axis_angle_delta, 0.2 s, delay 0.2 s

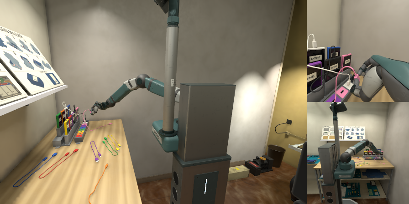R 625 605 131, 9 65 -76, 94 19 28, 4, tips 17 33 107, 18 60 108, 6 45 62. Base. Camera -698 430 501, 94 -27 -20, -27 -96 3

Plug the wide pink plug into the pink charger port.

position: 0.8 4.6 -2.9; rotation: 0.79 0.51 -0.34 22.8; gripper: 0.0; thumb: 0.1 1.4 -0.7; index: 0.3 -1.4 -0.8; middle: 0.0 0.0 0.0
